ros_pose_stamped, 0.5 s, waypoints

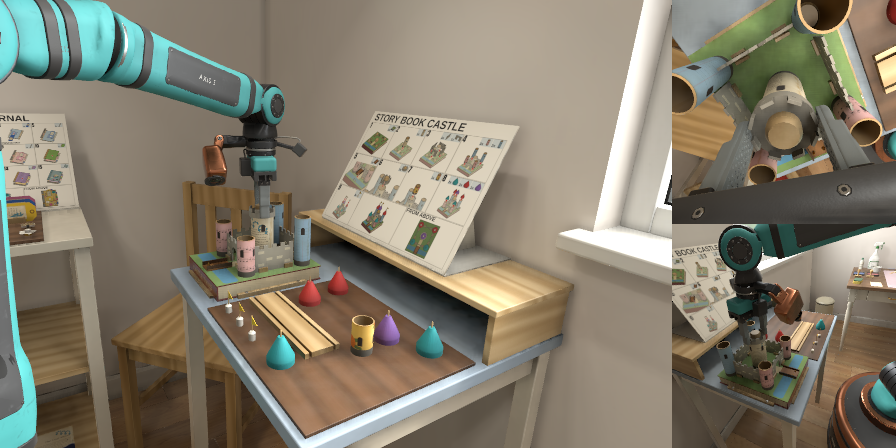R 460 418 153, 1 0 -100, 3 -100 0, 57. Camera 335 -547 415, 28 91 -29, 96 -28 4
pose: {position: {x: 0.4595, y: 0.4184, z: 0.1531}, orientation: {x: -1.000, y: -0.014, z: -0.007, w: 0.000}}
gripper: {position: 0.0570}

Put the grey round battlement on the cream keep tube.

pose: {position: {x: 0.4597, y: 0.4188, z: 0.1498}, orientation: {x: -1.000, y: -0.017, z: -0.009, w: -0.001}}
gripper: {position: 0.0548}
